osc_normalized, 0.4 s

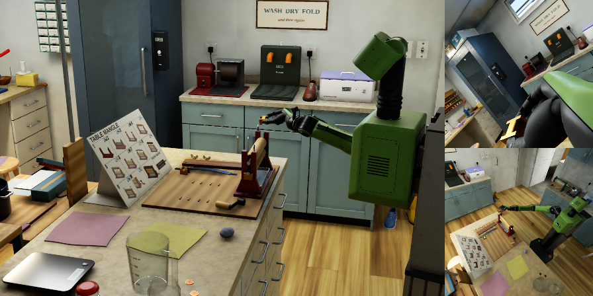R 644 -547 243, 95 16 -25, 21 -96 18, 13, tips 14 27 124, 15 66 125, 6 45 63, -10 44 55. Base. Camera -215 1442 889, 44 -83 -34, -88 -47 -1

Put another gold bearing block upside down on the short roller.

[-0.015, 0.108, -0.016, 0.283, -0.141, 0.047, 1.00, 0.007, 0.004, -0.003, 0.000, 0.000, 0.000, 0.000, 0.000, 0.000, 0.000, 0.000, 0.000, 0.000, 0.000, 0.000]
